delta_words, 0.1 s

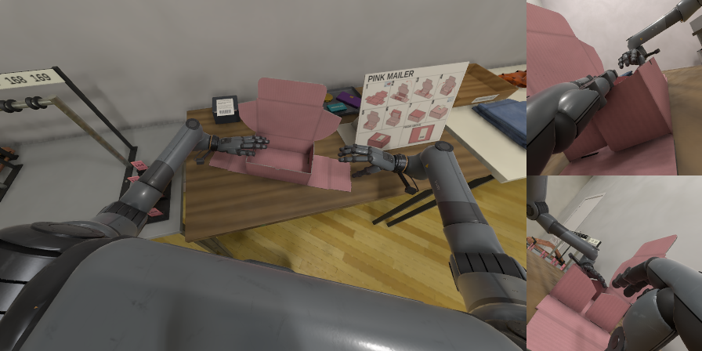R 318 533 373, -71 68 19, -66 -73 19, 96, tips 18 -12 122, 29 106 123, 6 107 125, -18 107 121. L -58 577 439, 59 80 -11, -80 57 -15, 30, tips 61 -102 75, 33 -143 97, 6 -153 101, -21 -141 100. Base. Head 12 58. Camera 1370, 0 85 53, 100 0 0

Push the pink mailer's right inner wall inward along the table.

R down 2 tipaway 0t500499499i500500500m500501500r500500500 L down 5 near 1 tipnear 1 tipleft 1t500500500i500500499m500501501r501503503 B500500500
